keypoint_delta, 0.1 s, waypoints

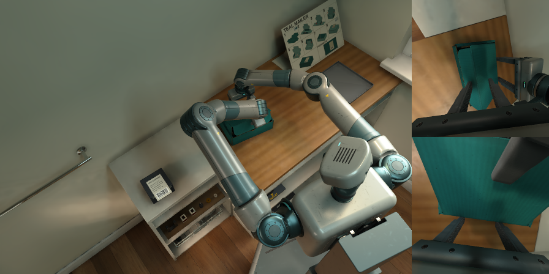R 60 1394 1092, -5 99 12, -91 0 -41, 90. L 107 1311 959, -6 87 49, -36 -47 80, 49. Base. Camera 1455, -7 84 55, 100 9 0

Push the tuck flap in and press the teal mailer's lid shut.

R500501500500500498500499498 L495520511501502497498498505 B500500500
